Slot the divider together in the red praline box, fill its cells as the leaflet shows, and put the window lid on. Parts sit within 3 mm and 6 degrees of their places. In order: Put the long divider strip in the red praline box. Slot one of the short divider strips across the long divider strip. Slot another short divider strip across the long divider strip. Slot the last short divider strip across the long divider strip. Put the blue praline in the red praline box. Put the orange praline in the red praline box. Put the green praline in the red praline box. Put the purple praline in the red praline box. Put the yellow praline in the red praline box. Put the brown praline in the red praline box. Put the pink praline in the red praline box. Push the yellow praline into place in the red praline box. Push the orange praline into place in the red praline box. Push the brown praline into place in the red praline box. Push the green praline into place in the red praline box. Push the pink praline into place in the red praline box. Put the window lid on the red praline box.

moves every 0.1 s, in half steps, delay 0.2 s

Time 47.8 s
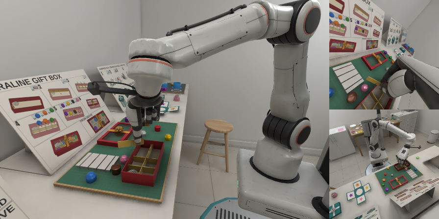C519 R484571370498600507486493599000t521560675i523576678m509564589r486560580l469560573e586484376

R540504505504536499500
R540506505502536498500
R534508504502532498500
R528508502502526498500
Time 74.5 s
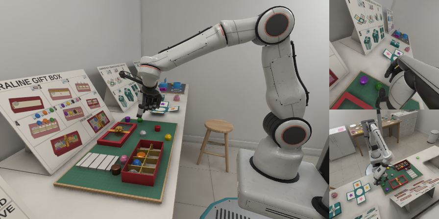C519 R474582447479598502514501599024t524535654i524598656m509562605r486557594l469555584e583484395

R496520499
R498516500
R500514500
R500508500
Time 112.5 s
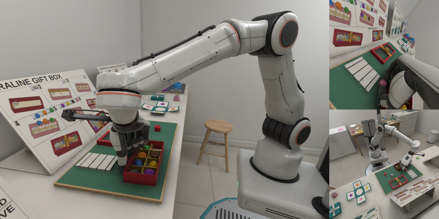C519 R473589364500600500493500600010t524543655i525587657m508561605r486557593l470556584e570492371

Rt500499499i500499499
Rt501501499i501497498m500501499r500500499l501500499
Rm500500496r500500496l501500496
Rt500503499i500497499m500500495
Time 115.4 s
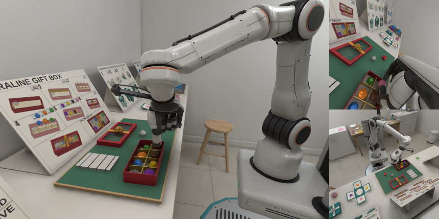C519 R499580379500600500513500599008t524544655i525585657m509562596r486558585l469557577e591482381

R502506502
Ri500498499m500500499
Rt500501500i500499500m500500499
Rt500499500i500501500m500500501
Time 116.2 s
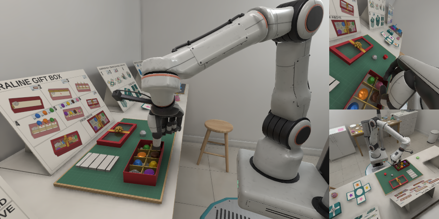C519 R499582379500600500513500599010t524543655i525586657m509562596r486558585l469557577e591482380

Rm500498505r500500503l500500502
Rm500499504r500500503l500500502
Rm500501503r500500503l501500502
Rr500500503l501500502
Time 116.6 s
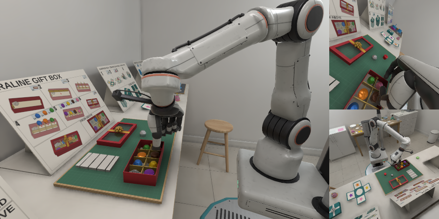C519 R499582379500600500513500599014t524541655i524592657m509560602r486558589l469557580e591482380

Rm500501502r500500503l501500502
hold
Rr500499502l500499502
hold
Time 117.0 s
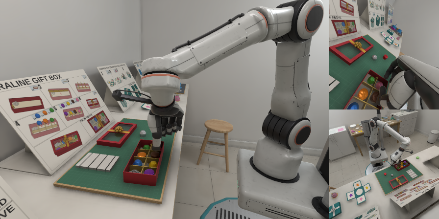C519 R499582379500600500513500599014t524541655i524592657m509561605r486558593l469557583e591482380

Rl501499501
R497490503500490502500
R492480506500480502500
R490478508499472504500
R486484509497466503500
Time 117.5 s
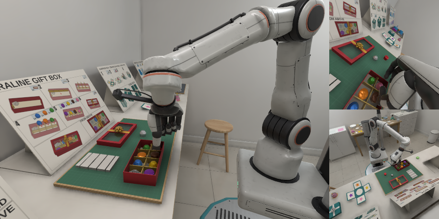C519 R498579380499600500503500600014t524541655i524592657m509561605r486557594l470556584e593481381

R486486509497464503500
R486488509499464506500
R484488509499464506500
R483490511497464505500
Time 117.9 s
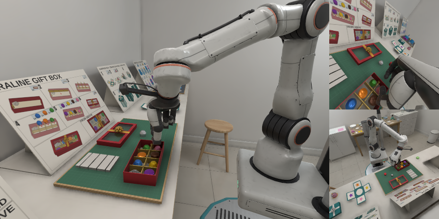C519 R494577381497600497475502597014t524541655i524592657m509561605r486557594l470556584e600479385

R483494511497464505500
R483496511499466506500
R481496512499466506500
R481498512497464505500
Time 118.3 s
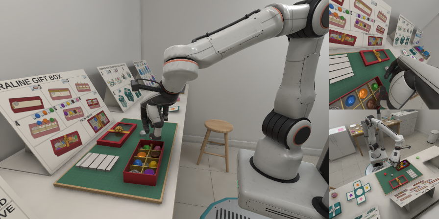C519 R490576383496600495453502588014t524541655i524592657m509561605r486557594l470556584e607478387

R481498512497464505500
R481498512496464507500
R481496512496464507500
R481496512499464506500
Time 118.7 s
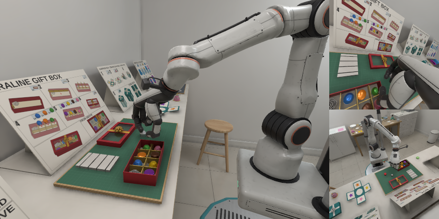C519 R485576385495599491427502569014t524541655i524592657m509561605r486557594l470556584e611478389

R481500512499466506500
R481502510497466505500
R483502511497468505500
R485502511497474505500
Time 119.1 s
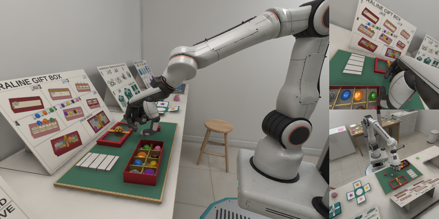C519 R480576387495599488411501546014t524541655i524592657m509561605r486557594l470556584e612478389

R492500508499486504500
hold
hold
hold
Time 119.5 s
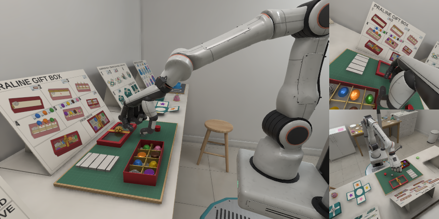C519 R478577388495599488407500538014t524541655i524592657m509561605r486557594l470556584e611478390

R502488500
R502478500
R502480500
hold
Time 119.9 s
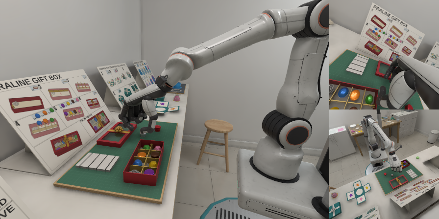C519 R479574388494599487408500538014t524541655i524592657m509561605r486557594l470556584e612478390

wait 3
Ri500501500
Rt500493507i499513504m500501506r500500501
Rt500466519i498531507m498519533r499504520l500498509
Rt498434513i498561502m496566553r495537556l498509541
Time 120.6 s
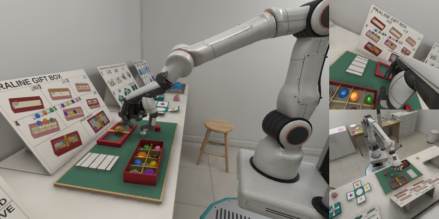C519 R479574388494599487408500538015t524541655i524593657m509562605r486557594l470556584e613478390

Rt494422490i502571489m496609536r494593558l491559563
Rt496443479i505547489m499594510r495614527l483612531
Rt498472479i504522491r501581496l489606491
Rt502491490i505512493m501521491r503534489l496558472
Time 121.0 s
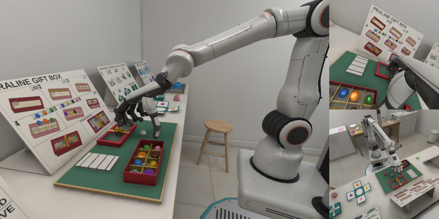C519 R478574388494599487408500538136t519456659i525672654m504664657r480644660l460616651e613478390

Rr502516491l502517484
R500498498l500508491
R494492488500504502500t500500499l500506493
R490486473502510502500l499504495
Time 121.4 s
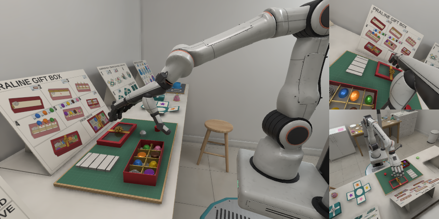C519 R479574388494599487408500538136t521447650i530684648m505684649r482682646l457675622e613478390

R484490455506516501500
R476500443507520504500
R477522448507520504500
R483540459505518503500
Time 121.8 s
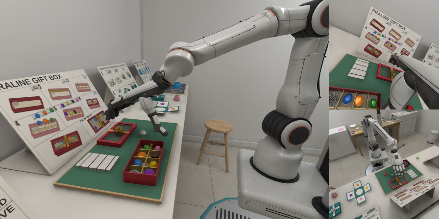C519 R475572381492599491412497547136t521448649i530684647m505685648r482686643l456680615e609478389

R489540475503512503500
R495528485502508502500
R499512494
R502504498500500500500
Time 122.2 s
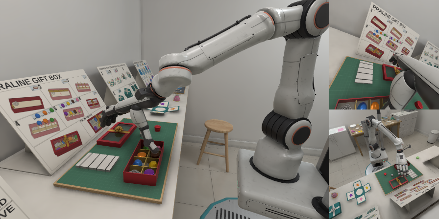C519 R471579374488599497419492558136t521448649i530684647m505685648r482686643l456680615e601479386

hold
hold
R502498502
R502504502
R502508502
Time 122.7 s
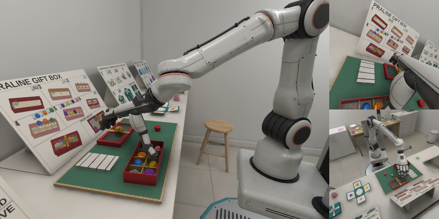C519 R471580373488599497419492558136t521448649i530684647m505685648r482686643l456680615e600479386

R502510502
R502508502502500500500
R502506502
R502504502
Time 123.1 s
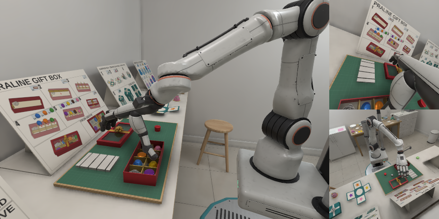C519 R471582373488599497419492558136t521448649i530684647m505685648r482686643l456680615e599479385

R502504502
hold
R502502500
R502502500
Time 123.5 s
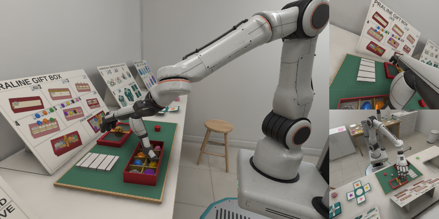C519 R471584374488599498419492558136t521448649i530684647m505685648r482686643l456680615e599480385

R502504500
R502498502
hold
Rt501499499
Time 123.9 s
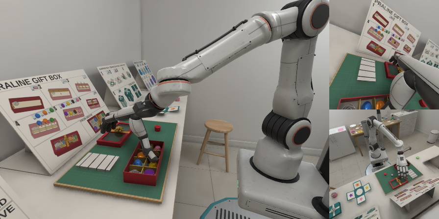C519 R471584374488599497419492558136t521448649i530684647m505685648r482686643l456680615e598480385

R502498500
hold
hold
R502500500
hold
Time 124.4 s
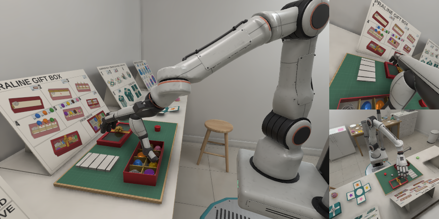C519 R471584374488599497419492558136t521447649i530684647m505685648r482686643l456680615e599480385

R502500502
hold
R500500502
R498498502500500500500
R496498501
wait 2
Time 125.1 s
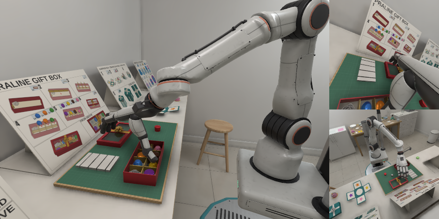C519 R470584374489599497419492558136t521447649i530684647m505685648r482686643l456680615e598480385

hold
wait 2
R500494502
R500486502
R502472500
